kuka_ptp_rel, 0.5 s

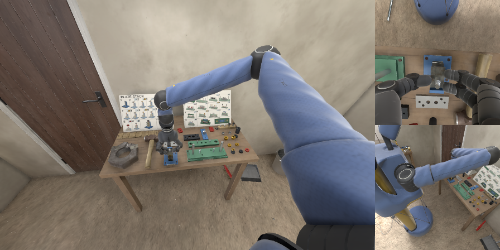R joints 104 25 -113 114 -69 5 94, 664 -40 881, 0 2 -100, 12 99 1, 23, tips 0 -24 158, 15 22 160, -15 22 160. Torso joints 670. Base. Head -14 38. Camera 140 -25 1498, 76 -19 -62, -24 -97 0

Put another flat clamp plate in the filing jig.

PTP_REL {A1 -0.63, A2 -0.31, A3 -0.98, A4 -0.31, A5 0.97, A6 -0.90, A7 -0.13}
GRIP(8.5)
